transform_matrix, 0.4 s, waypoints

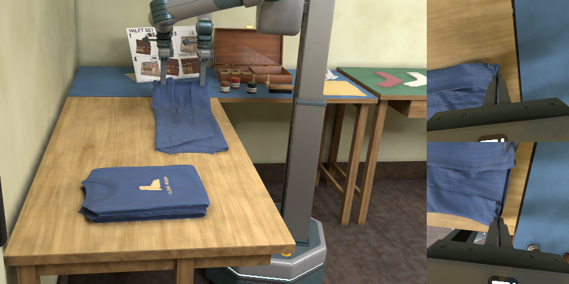R 366 -188 97, 1 -2 -100, 24 -97 2, 4. L 544 -146 98, 1 -1 -100, 24 -97 1, 4. Base. Camera 108 2086 710, 8 -93 -37, -99 -10 5
right matrix: 0.970 0.244 0.007 0.366 0.244 -0.970 -0.017 -0.188 0.003 0.018 -1.000 0.097; gripper: 0.004
left matrix: 0.970 0.242 0.008 0.544 0.242 -0.970 -0.010 -0.146 0.006 0.012 -1.000 0.098; gripper: 0.004
base: 0.000 0.000 0.000

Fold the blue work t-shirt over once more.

right matrix: 0.970 0.240 0.032 0.358 0.242 -0.961 -0.132 -0.159 -0.001 0.135 -0.991 0.151; gripper: 0.000
left matrix: 0.970 0.241 0.020 0.537 0.242 -0.967 -0.077 -0.116 0.001 0.079 -0.997 0.153; gripper: 0.000
